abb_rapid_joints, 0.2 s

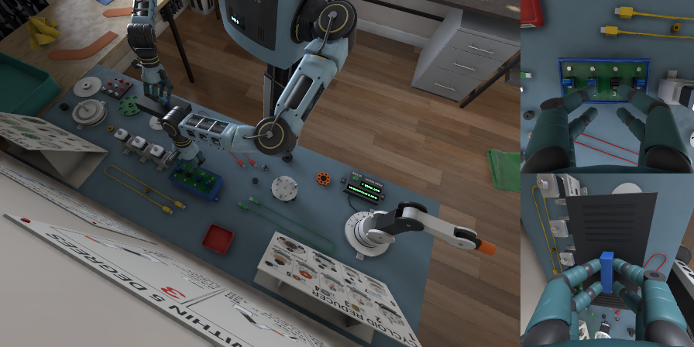R joints 7 70 -31 133 54 -72 -147, 376 -238 982, 24 15 -96, -92 -29 -28, 9, tips 19 -13 129, 19 12 130, -19 12 130, -19 -13 130. L joints 60 15 -89 83 -128 80 0, 470 21 908, 16 6 -99, 31 -95 0, 27, tips 19 21 131, 19 -22 131, -19 -22 131, -19 22 131. Torso joints 837. Base. Camera 560 469 1684, -29 -28 -92, -69 72 0
T_ROB_R: MoveAbsJ [7.4,69.9,-31.3,132.8,54.5,-71.8,-146.9], vmax, fine, tool0;
T_ROB_R: g_MoveTo 8.9;
T_ROB_R: Set_thumb [18.6,-13.0,129.1];
T_ROB_R: Set_index [18.6,12.1,129.9];
T_ROB_R: Set_middle [-18.6,11.9,130.1];
T_ROB_R: Set_ring [-18.6,-13.1,130.1];
T_ROB_L: MoveAbsJ [60.2,15.1,-88.7,82.9,-128.2,80.3,-0.2], vmax, fine, tool0;
T_ROB_L: g_MoveTo 26.7;
T_ROB_L: Set_thumb [18.6,21.1,131.3];
T_ROB_L: Set_index [18.6,-21.8,130.8];
T_ROB_L: Set_middle [-18.6,-21.8,130.8];
T_ROB_L: Set_ring [-18.6,21.8,130.8];
Set_torso [836.8];
Set_base [0.0,0.0,0.0];

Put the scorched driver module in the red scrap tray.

T_ROB_R: MoveAbsJ [7.4,69.9,-31.2,132.8,54.5,-71.8,-146.8], vmax, fine, tool0;
T_ROB_R: g_MoveTo 0.0;
T_ROB_R: Set_thumb [18.6,18.0,109.1];
T_ROB_R: Set_index [18.6,-31.3,91.8];
T_ROB_R: Set_middle [-18.6,-32.6,90.8];
T_ROB_R: Set_ring [-18.6,32.6,89.8];
T_ROB_L: MoveAbsJ [58.4,11.0,-89.9,75.9,-129.5,76.8,-1.2], vmax, fine, tool0;
T_ROB_L: Set_thumb [18.6,20.9,130.5];
T_ROB_L: Set_index [18.6,-21.7,130.8];
T_ROB_L: Set_middle [-18.6,-21.7,130.8];
T_ROB_L: Set_ring [-18.6,21.7,130.9];
